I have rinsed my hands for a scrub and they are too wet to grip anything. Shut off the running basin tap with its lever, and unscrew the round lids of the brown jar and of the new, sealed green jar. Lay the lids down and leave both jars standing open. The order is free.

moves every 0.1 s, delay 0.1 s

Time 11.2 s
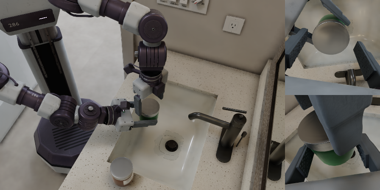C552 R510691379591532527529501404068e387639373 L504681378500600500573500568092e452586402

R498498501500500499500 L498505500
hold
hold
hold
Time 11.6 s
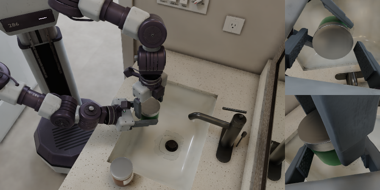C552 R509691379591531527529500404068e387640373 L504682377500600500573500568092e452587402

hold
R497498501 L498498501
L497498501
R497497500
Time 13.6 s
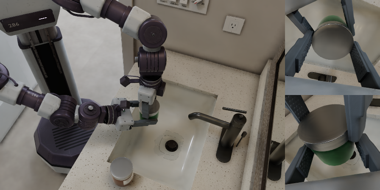C552 R509690379591531526528500404068e386640373 L504682377500600501512499599070e453584404

L499498501500442500500
L499498501500442500500e506498502
R498499501499499500500 L499498501500442499500e503504499
L498499500500442499500e503504499
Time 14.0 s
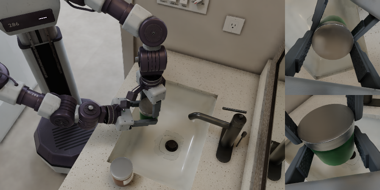C552 R509690379591531527528500404068e387639373 L504682378499600500435500576070e455581405

L498498500501441499500e504502500
R498498501 L498497501500443500500e504503499
L499498501500442500500e503504499
L499498501500442500500
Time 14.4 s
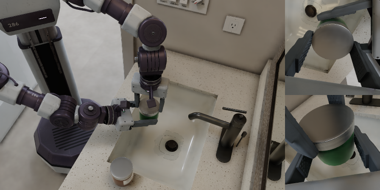C552 R509690379591532527529500404068e387639373 L504682377499600500400499503070e455581405

R498498501 L499498501501442499500e504502500
L499498501501442499500e503503500
L498498500500442499500e503504499
L499498500500442499500e502504499
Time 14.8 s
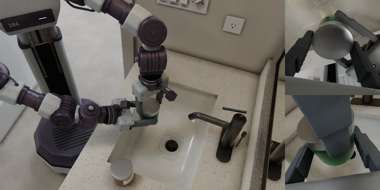C552 R509690379591531527529500404068e387640373 L504682377499600500430500428070e455581405

L499498501500442499500e503503499
L499498501501442499500e504502500
L499498501501442499500e503502500
L499498501501442499500e503503499
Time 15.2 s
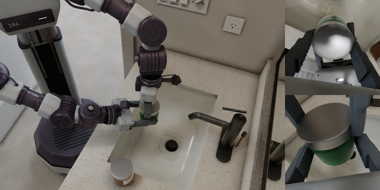C552 R509690379591531527529501404068e387640373 L504682377499600500506500400070e455580405

L499498501501442499500e503504499
L499498501501442499500e503504499
L499498502501444500500e503503500
L499498502500451500500
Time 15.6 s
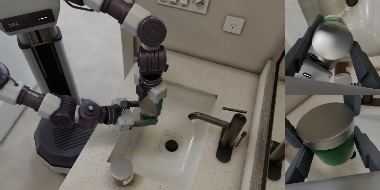C552 R509691379591531527529500404068e387639373 L504682377500600500577500437070e455580405

L499499501500459500500
L499497501500470500500
L498495501500480500500
L498492501500490499500
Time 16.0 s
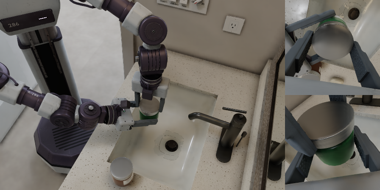C552 R509690379591532527529500404068e387639373 L504681377499600500597501478070e456578407

L498490501
L498491501
L498496501500500500500
hold
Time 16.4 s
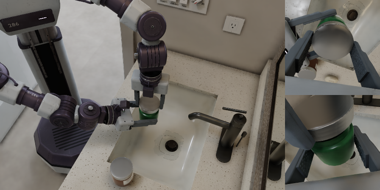C552 R509690379591531527529500404068e387639373 L504678377500600500598500481070e455576408

hold
hold
L498494501500507500500
L498488501500516500500
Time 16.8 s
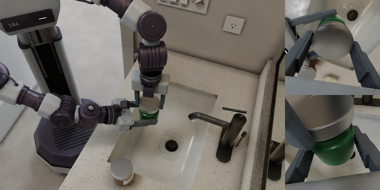C552 R509691379591531527529500404068e387639373 L504678377500600500598500478070e455576408

L499480503500529500500
R497498500 L498478506500540500500
R495499498500501500500 L499486514500547500500
R490500494 L500498524500550501500
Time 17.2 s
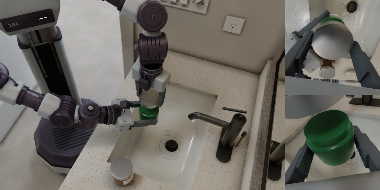C552 R509691378591531527528500404068e386639372 L504671380500600500573500432070e452574408

R482503487500503501500 L502511534500551501500
R474505479500504501500 L503519541500551500500
R467507474500505500500 L502522543500551500500e500519491
R463507471500506500500 L501523544500551500500e504519492
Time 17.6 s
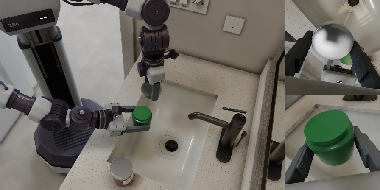C552 R499693370592532522523500403068e377639367 L506678395499600500509500400070e451581404

R462508470500506500500 L501522544500551500500e507521493
R462507470500506500500e471500488 L499523544500552500500e508523493
R463508471500506500500 L495523542500551500500e507523493
R464507470500507500500 L490523542500551500500e507523494
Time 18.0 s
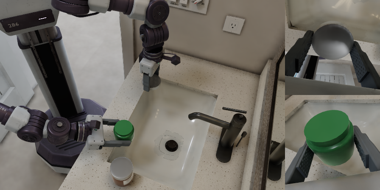C552 R484697358594533513514500401068e364639362 L506688412499600500440500420070e454589402

R463508470500507500500 L486523541500551500500e507523495
R463507470500506500500 L485522541500551500500e507523495
R463507470500506499500 L484522541500551500500e511523497
R464508470500506499500 L485523540500551500500e515523499
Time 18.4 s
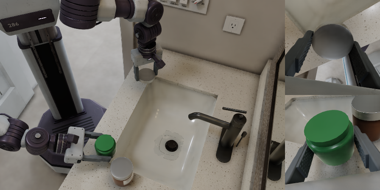C552 R469700345594533504504500400068e351640359 L501697429500600500402500480070e457598400

R465509472500506499500 L487525535500550500500
R468508474500506499500 L489526529500548500500
R476511480500505499500 L492525519500539501500
R484512487 L496523510500528500500
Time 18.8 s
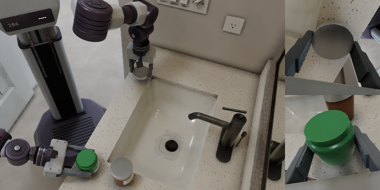C552 R456705334595532496496500400068e342643359 L497708441500600500410500544070e464609401

R492509495 L499516504500515500500
R497505499499501500500 L499508502500506500500
R499501501 L499502501
hold
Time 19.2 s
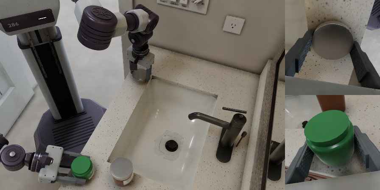C552 R454708332595531495495500400068e341645360 L496713442500600501417499556070e465614401

hold
hold
hold
hold
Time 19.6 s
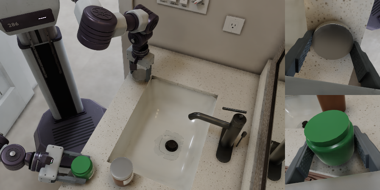C552 R454708333595531495495500400068e341645360 L496713442500600501417499556070e465614400

R500499501500500500500 L500500501
hold
hold
L500499501
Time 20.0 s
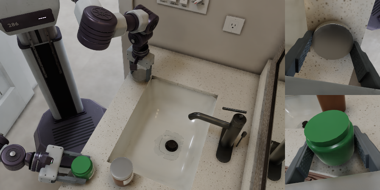C552 R454708333595531495495500400068e342646360 L496713442500600501417499556070e465614401

hold
hold
R499499501500500500523 L500499501500502500515
L500499501500504500500
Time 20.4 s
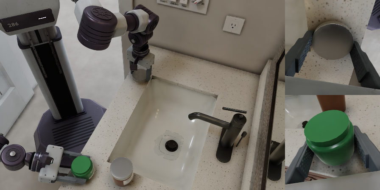C552 R454708333595531495495500400069e342646360 L497713442500600501418499557071e465614401

hold
R498499501 L499499501
R495496501 L499495501
R491492502 L499489501500501500500
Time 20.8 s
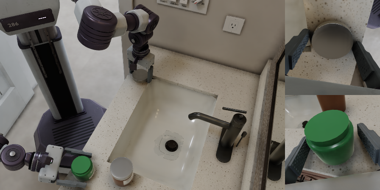C552 R453708333595531495495500400091e341645360 L497712442500600501419499559086e465613401

R483484502 L499476501500504500500
R475476502 L499464501500508500500
R471470503500502501500 L499451501499516500500e492455504
R475470506501505503500 L499446500500524500500e485447506
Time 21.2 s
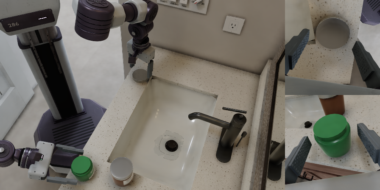C552 R445699333594532494494500400091e330637358 L497699442500600500427500568086e463601401

R491474512502512506500 L500447494500530500500e478451506
R507480517503520509500 L502454485500533501500e473461505
R521486520502527509500 L505467469500533501500e471468505
R530489520501532507500 L508479455500533501500e470478502
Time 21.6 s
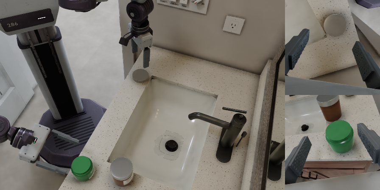C552 R445691339586542471468501405091e329627357 L497680435500600500464500593086e454582404

R537495519499534504500 L508486446500533500500e475491499
R540499516497533500500 L508490444500533500500e483492501
R542501514494532496500 L507490442500533500500e491493502
R541503513493530493500 L506490441499533500500e496498500
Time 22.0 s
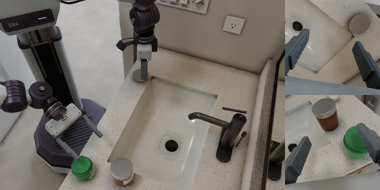C552 R461690344564541435429498430091e358636359 L500675411500600501511499599086e446578405

R532503512493523493500 L502490442499533500500e499504498
R521502509494515495500 L498490442499533500500e502506497
R509500504497508497500 L492490442499533500500e504503499
R502499501 L488490443499532500500e509500501
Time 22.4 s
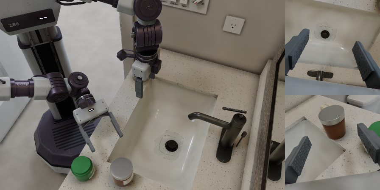C552 R471691348548531418414499449091e378642369 L500671387500600501555499583086e445579404

R499499501 L485490442499532500500e513503501
L486489442499532500500e519508499
L487491445499531501500
L489492449499529501500
